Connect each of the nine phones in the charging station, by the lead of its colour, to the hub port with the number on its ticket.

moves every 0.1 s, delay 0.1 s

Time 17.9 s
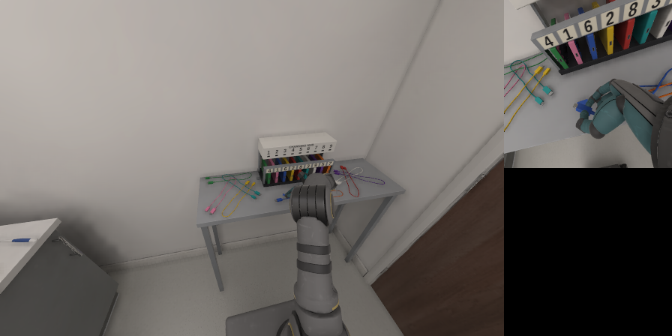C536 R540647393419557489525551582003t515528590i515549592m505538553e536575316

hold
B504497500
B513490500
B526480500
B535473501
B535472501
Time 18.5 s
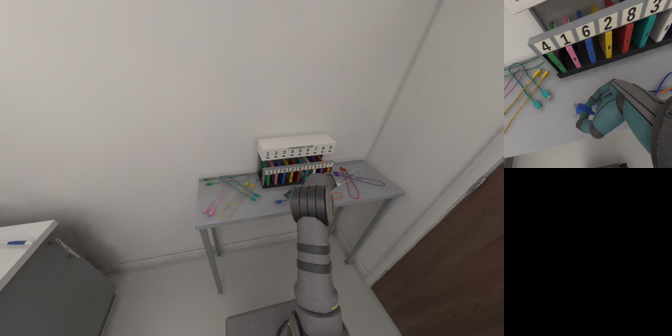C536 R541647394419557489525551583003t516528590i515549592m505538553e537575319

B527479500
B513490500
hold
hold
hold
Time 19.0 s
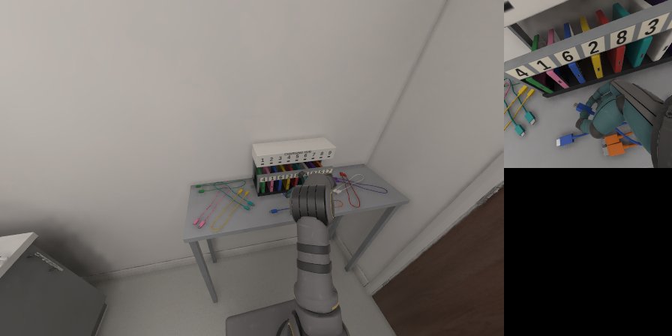C536 R541647393419557489524551583003t516528590i515549592m505538553e536575316

hold
hold
hold
R500500501497502502500
R500500502494505505500
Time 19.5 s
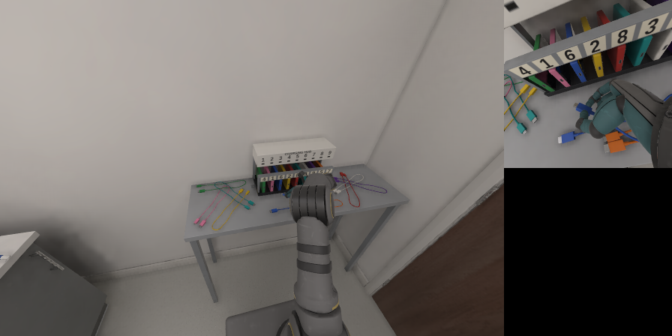C536 R540647393418557489525551582003t516528590i515549592m505538553e536575316

R500501504488510509500
R501502506484514512500
R500502507480517515500
R501502508479518516500i502491495
R500502507480518516500t500510495i502490494
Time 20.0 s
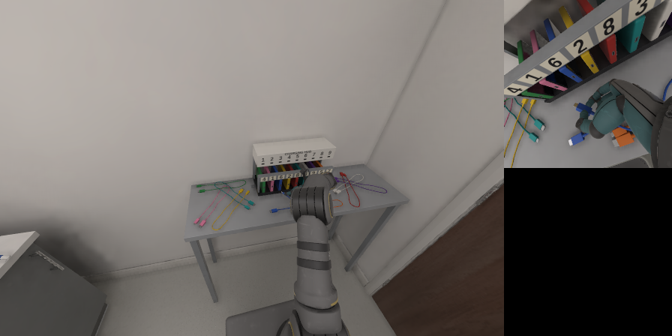C536 R540647396408539495528574561003t516528590i515549592m505538553e538580320

R500501507481516515500t501512495i503488493
R499501505483515514500t501513494i503487492
R499501505484514513500t500509496i502491495
R499501504486513512500t500507497i502492496
R500501504487512512500
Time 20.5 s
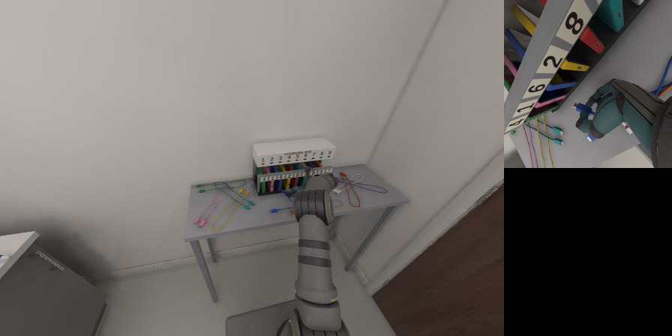C536 R540647399402519510521592533003t515528591i515549592m505538553e541585322

R500501504488511511500
R500501504488511510500
R499501504489511510500
R499500503489511510500
R499500503490510509500
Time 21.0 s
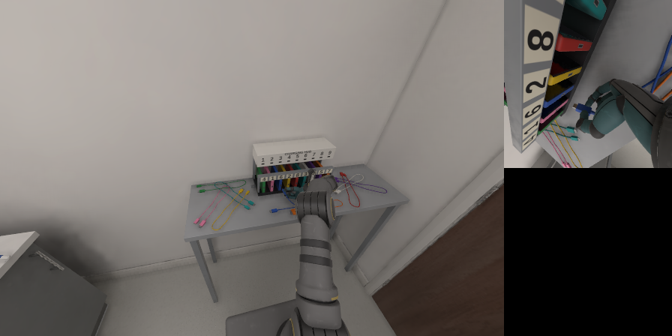C536 R539647401403506524510599513003t515528591i516549592m505538553e543587323

R499500503490509509500
R499501503491508508500
R499501502492508507500
R500500502494506505500
R500499501496504504500
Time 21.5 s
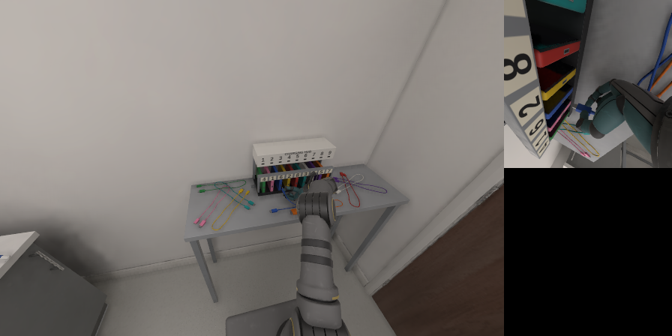C536 R539647402407499536499600499003t515528591i516549592m505538553e544588324

R500500501497502502500
hold
hold
hold
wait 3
R500499503498498500500
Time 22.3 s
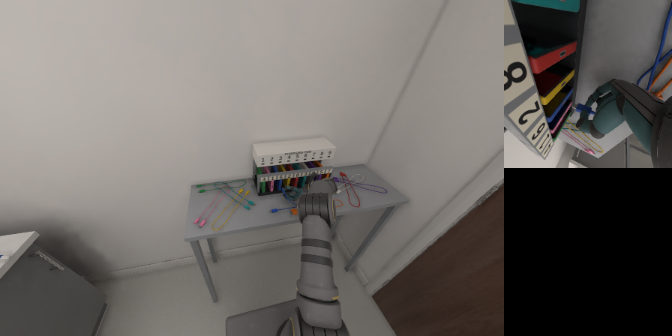C536 R539648403407498537497600497003t515528591i516549592m505538553e544588324

R499498507495496500500
R498498510493495500500
R498499509492495500500
R498499508t502508496i501491495
R499499506i501492495
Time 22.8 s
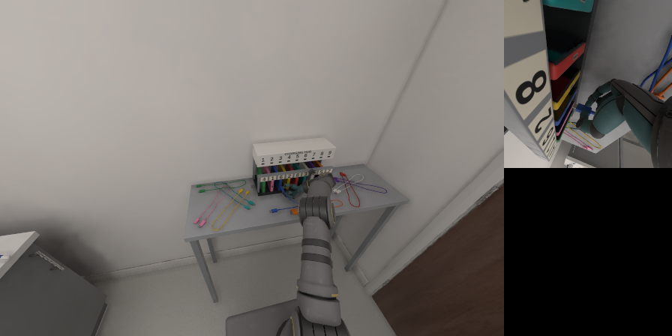C536 R538647406405502531498599488003t515528591i516549592m505538553e546596326

R499499505
R499498504t501507497
R499500503499500501500
R499501503
R500501502498500501500
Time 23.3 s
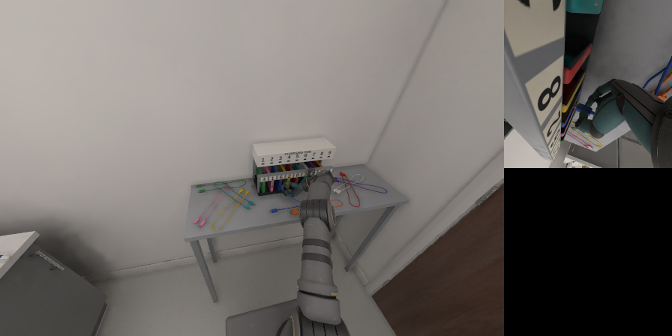C536 R538647408405501531497599486003t516528591i516549591m505538553e547598327

R499499502498500501500t501510496i501491495
R499499502497500501500t501511495i501490494
Rt502513494i502488493
R499500502499499501500t502515492i503487492
Rt502516491i503486491
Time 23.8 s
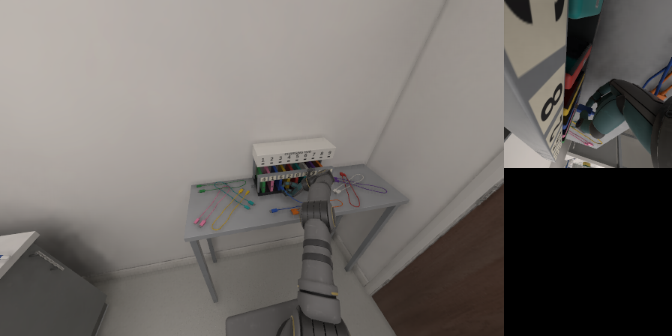C536 R538647408405501531496599484003t516528591i515549591m505538553e548600328

Rt502517491i503485490
hold
hold
hold
hold
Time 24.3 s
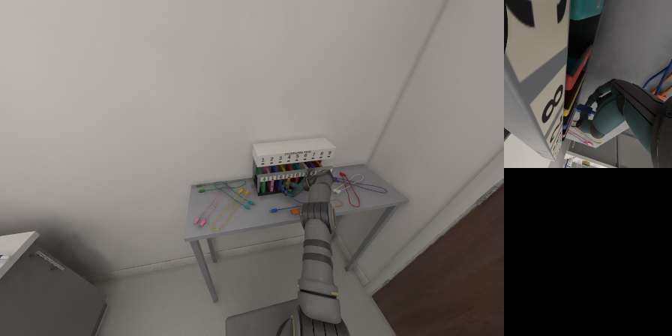C536 R538647408405501530496599483003t515528591i516549592m505538553e549601328

R499499501
R499499500
R499499499
R499498499
R499498500t502515492i502486491
Rt502510495i501490494
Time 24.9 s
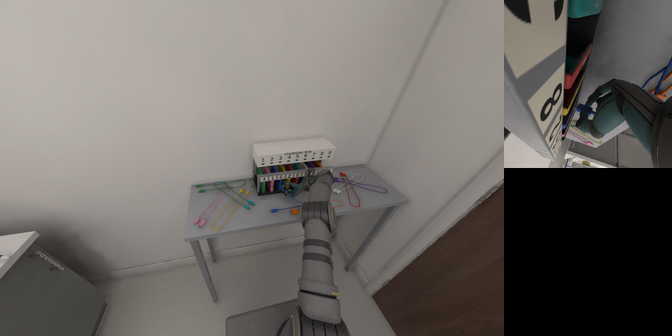C536 R538647408405501530496599483003t516528591i516549592m505538553e548600327

Rt501507497i501492496
R499500502
Rt500508496
R499501503t501510495i501490494
Rt501512494i501489493
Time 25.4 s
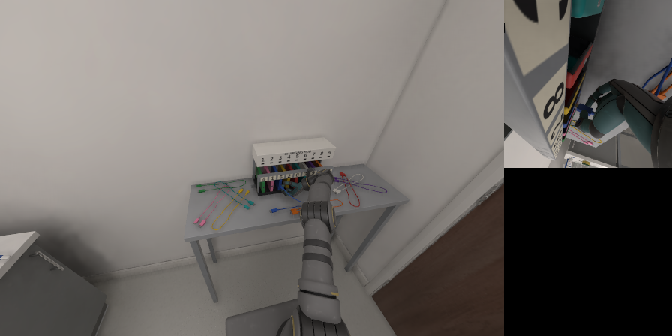C536 R538646408405501530496599484003t516528591i516549591m505538553e549601328

Rt502514493i502487492
Rt502515492i503486492
Rt503517491i504485490
hold
hold
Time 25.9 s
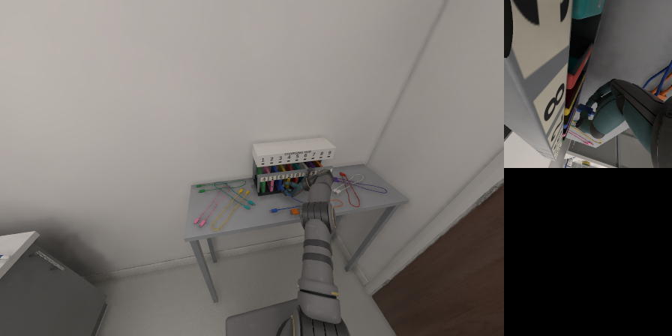C536 R538647408405501530496599484003t515528591i515549591m505538553e549601328

R499500502t503518490i504484489
R499500503t503519489i504483488
R498500504500501500500
R498500505501502501500
R497500506502503501500
R497501507502503501500
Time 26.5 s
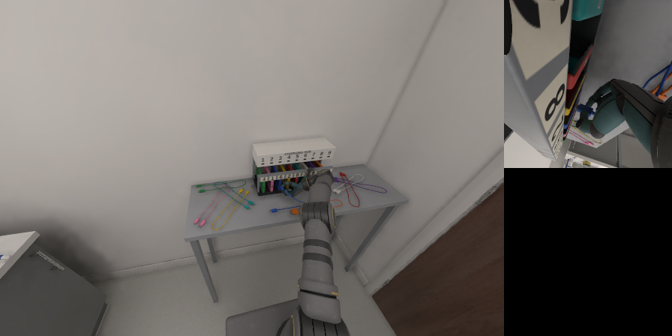C536 R538646409405500532495599484003t515528591i515549591m505538553e549601328

R496500507
R496500507
R496499507
R497499507
R497499507
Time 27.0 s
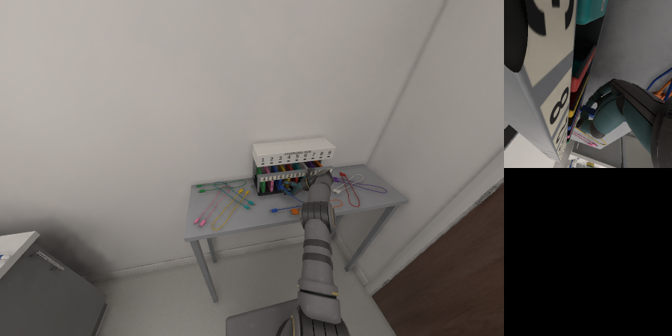C536 R538647410406500534494599485003t515528590i515550591m505538553e549601328

hold
hold
hold
R497499503
R497499501
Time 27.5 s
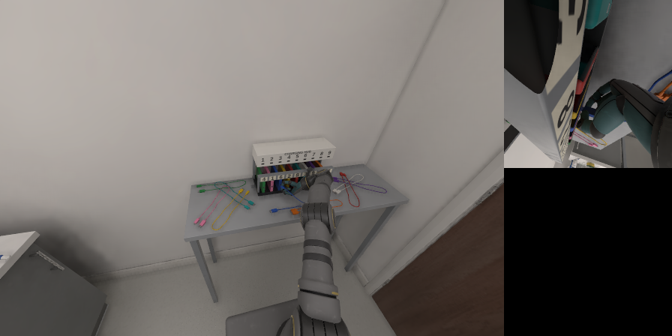C536 R538647411406500534494599485003t514528590i515550592m505538553e549602328

hold
hold
hold
hold
R498499501
R499499500
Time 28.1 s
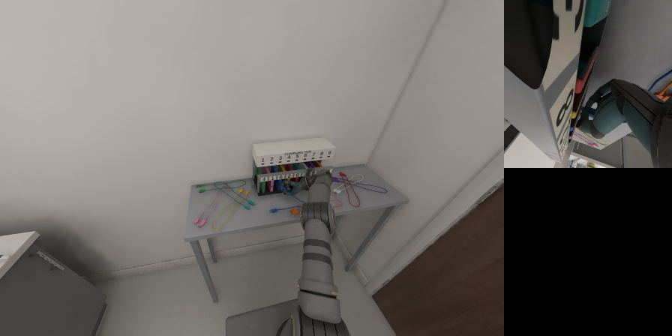C536 R537647411406500534494599486003t515528590i515550592m505538553e549601328

R500499498t504517490i504483489
R501499496
R501500493
R501500491
R502500490t501513493i503488492
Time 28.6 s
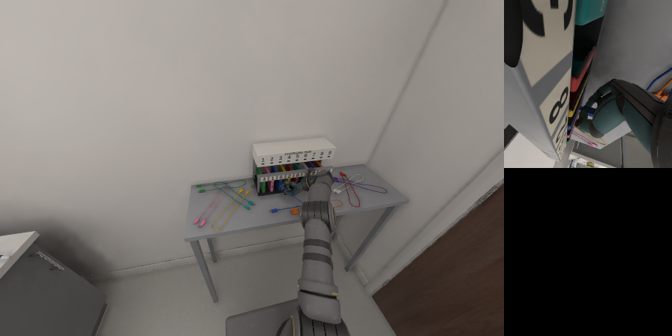C536 R538647409406499534494599486003t517528590i515549592m505538553e548598327

R502499489t500508496i501492495m500500499e494489498
R502499489t500507497i501493496e493489497
R502499488e493489497
R503500489m500500501
R502500489
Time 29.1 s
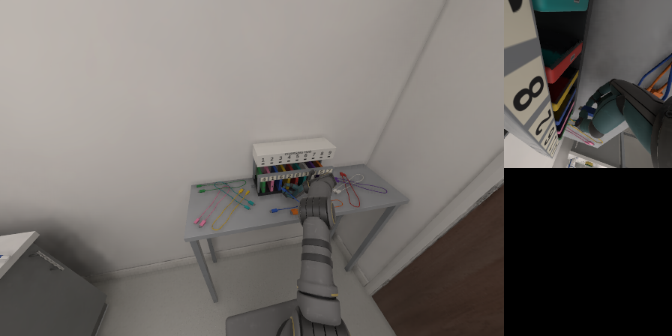C536 R539646404406499534494599486003t517528591i515549592m505538552e546593326

hold
hold
hold
hold
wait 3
R501500500503498497500
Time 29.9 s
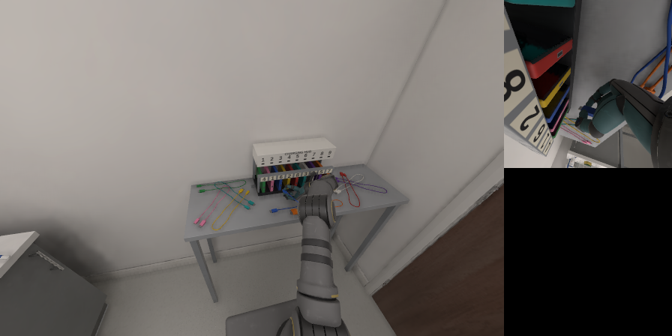C536 R539647402406499534494599486003t517528591i515549592m505538553e545592325

R500500499506496494500
R499500499510492489500
R498501498514488485500
R498502499518485481500
R497501498521484478500
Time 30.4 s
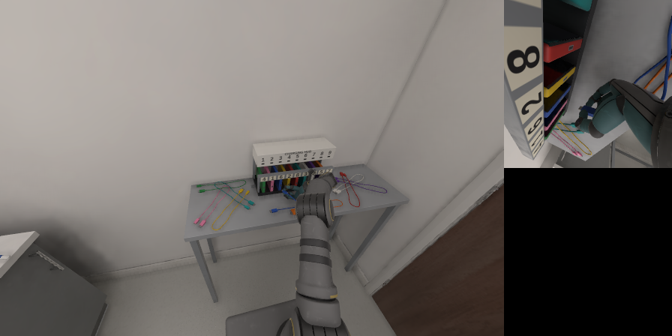C536 R539647401403511522512599502003t517528591i515549592m505538553e542589324

R497501498522483477500t499508496i502491495
R497501498522483476500t499510495i502490494
R497502499522484476500t500512494i503488493
R496502498523484477500t501513494i503487492
R496503497523485477500t501515492i503486490
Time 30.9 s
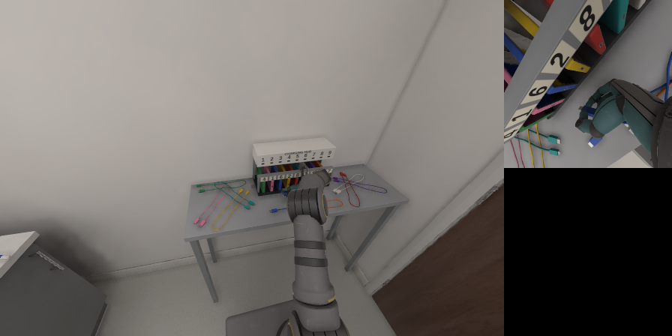C536 R538649400409540507539582541003t516528591i515549592m505538553e534580320

R496503497522485478500t501516491i504484489e482481486
R497504498521487479500
R497505498519488480500
R497505498518489482500
R497505497516490483500t500515492i503486490
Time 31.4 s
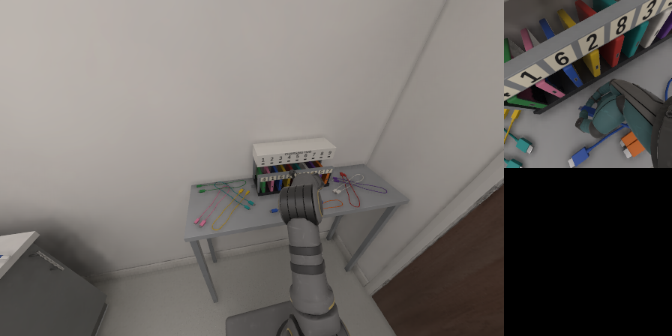C536 R537652399424565507549550571003t516528591i515549592m505538553e528573314

R497505498515491485500t500510495i502490494m500500499
R497505498514492486500t500507497i502492496
R497505498514493488500
R498505498513493489500
R498505498512494489500t500507497i501492495
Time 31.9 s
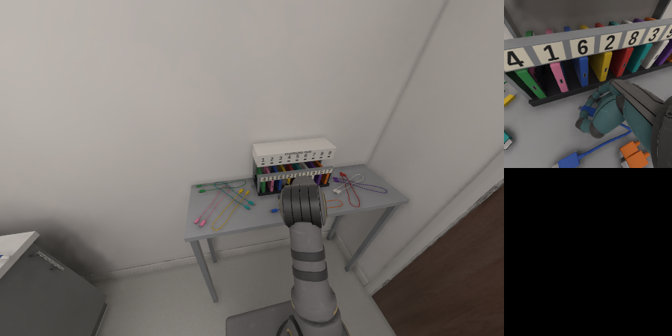C536 R536655398438577514547522585003t516528591i516549592m505538552e529569310

R498505499511494489500
R498505498510495490500
R499505498509495492500
R500504499507496494500
R499502500505497496500
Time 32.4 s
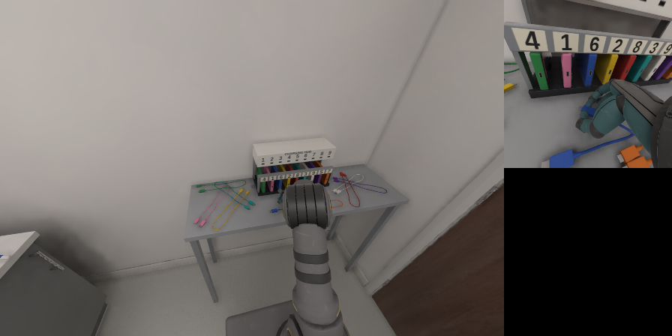C536 R535657398448582522542503591003t516528591i516549592m505538552e529568309

hold
R500500500
hold
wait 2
R500503500
R500507500
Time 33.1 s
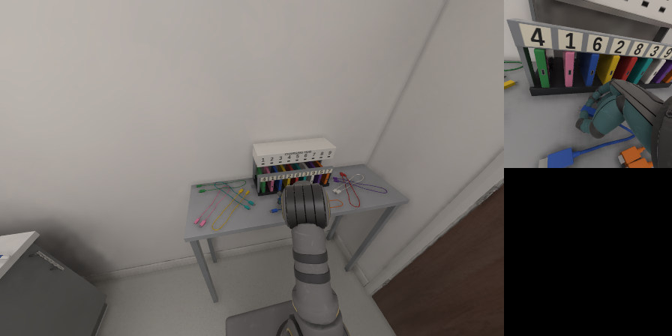C536 R535658398449583523541500591003t516528591i516549592m505538552e529568309

R499510500
R499510501500499500500
hold
hold
hold
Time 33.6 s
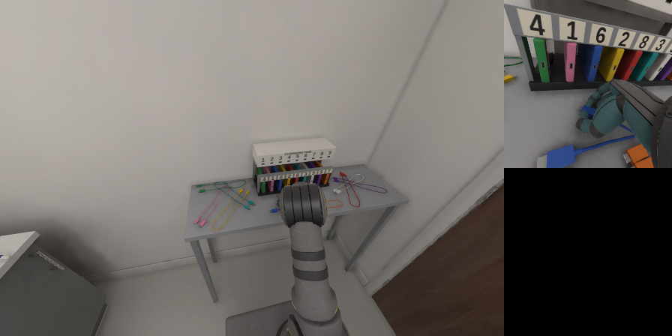C536 R535661398449583523540500592003t516528591i516549592m505538552e528570311

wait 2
R501500500t500505498i500495497
Rt500501499i500499499
Rt500499500i500501500
Rt500498500i500502500
R500500500t500498500i500502500
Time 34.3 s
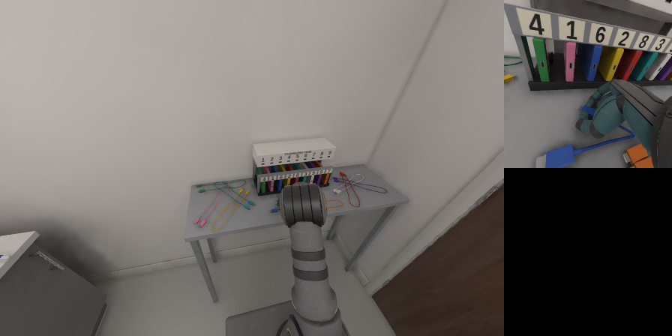C536 R535661398449583523540500592005t516527591i515551592m505538552e528570311

Rt500497500i500502500
Rt500496500i500504500
Rt500497500i500504500m500499502
Rt499499500m500498506
Ri499501500m500499507
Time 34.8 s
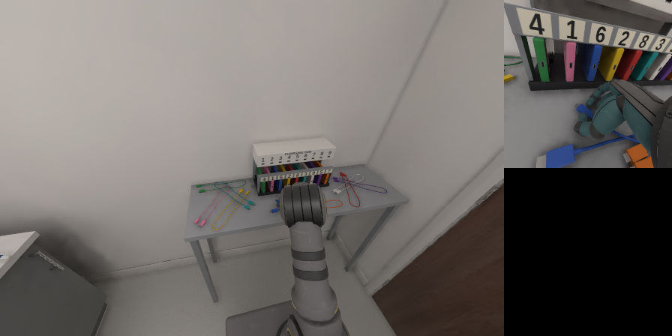C536 R535661398449583523540500592011t515523591i515555592m505537554e528570311

Rm500499507
Rm500500505
hold
hold
R500499500
R500497500
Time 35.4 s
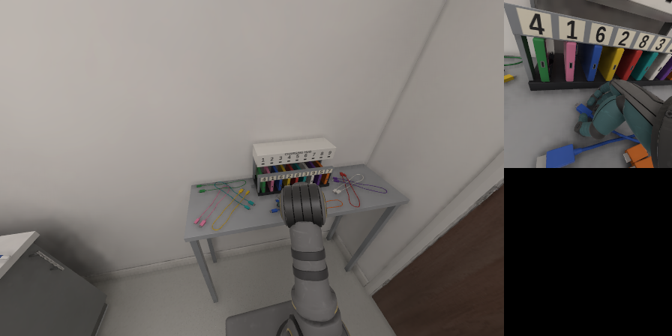C536 R535661398449583523540500592010t515523591i514556592m505536561e528570311

R501493500m500500501
R503486499
R507479497500500499500
R517471492499500498500
R526468489
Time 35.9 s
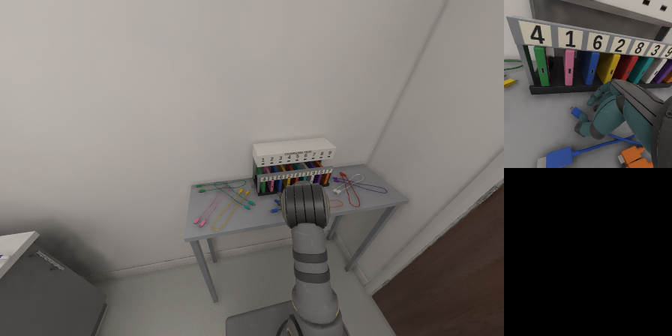C536 R536656397449583523540500592010t515523591i514556592m505536562e529566307

R529471488499500498500
R524479490499500498500
R514489494
hold
hold
